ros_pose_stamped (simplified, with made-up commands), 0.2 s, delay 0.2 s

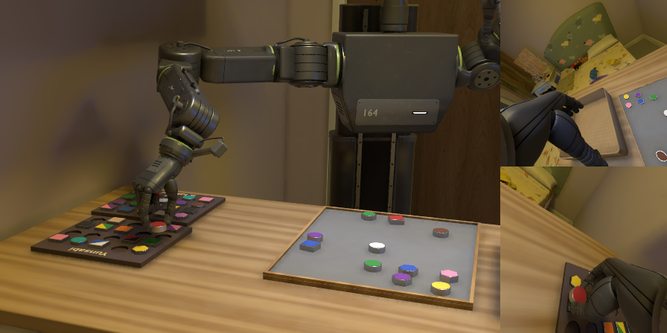R 515 -529 55, -1 1 -100, 64 -77 -1, 14, tips 13 21 104, 13 58 105, 6 37 56, -8 35 49, -18 34 45. L 510 55 373, 0 0 -100, -100 0 0, 81, tips 13 10 103, 18 -89 104, 3 -90 105, -11 -90 102, -24 -88 86. Base. Camera 1631 -426 415, -97 5 -23, 5 100 1
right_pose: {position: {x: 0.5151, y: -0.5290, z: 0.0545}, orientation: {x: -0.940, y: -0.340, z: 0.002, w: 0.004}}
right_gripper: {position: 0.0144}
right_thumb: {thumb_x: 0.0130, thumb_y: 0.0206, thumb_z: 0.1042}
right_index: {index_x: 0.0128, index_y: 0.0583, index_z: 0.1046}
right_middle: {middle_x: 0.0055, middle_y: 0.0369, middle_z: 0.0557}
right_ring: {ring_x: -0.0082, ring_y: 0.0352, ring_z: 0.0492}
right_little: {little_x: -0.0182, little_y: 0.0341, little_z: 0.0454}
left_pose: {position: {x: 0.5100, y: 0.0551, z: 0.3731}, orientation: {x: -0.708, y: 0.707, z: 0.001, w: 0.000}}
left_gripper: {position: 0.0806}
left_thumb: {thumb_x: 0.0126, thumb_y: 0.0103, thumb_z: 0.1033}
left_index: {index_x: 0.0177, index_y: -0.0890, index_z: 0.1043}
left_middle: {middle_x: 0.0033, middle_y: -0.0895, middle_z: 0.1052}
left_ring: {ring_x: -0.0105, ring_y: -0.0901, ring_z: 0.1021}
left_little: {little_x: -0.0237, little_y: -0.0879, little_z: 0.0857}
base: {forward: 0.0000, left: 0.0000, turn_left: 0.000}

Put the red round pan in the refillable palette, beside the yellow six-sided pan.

right_pose: {position: {x: 0.5286, y: -0.5945, z: 0.0419}, orientation: {x: -0.971, y: -0.237, z: 0.001, w: 0.001}}
right_gripper: {position: 0.0000}
right_thumb: {thumb_x: 0.0136, thumb_y: 0.0266, thumb_z: 0.1031}
right_index: {index_x: 0.0140, index_y: 0.0527, index_z: 0.1034}
right_middle: {middle_x: 0.0055, middle_y: 0.0369, middle_z: 0.0556}
right_ring: {ring_x: -0.0083, ring_y: 0.0345, ring_z: 0.0497}
right_little: {little_x: -0.0180, little_y: 0.0341, little_z: 0.0454}
left_pose: {position: {x: 0.5100, y: 0.0554, z: 0.3731}, orientation: {x: -0.707, y: 0.707, z: 0.001, w: 0.000}}
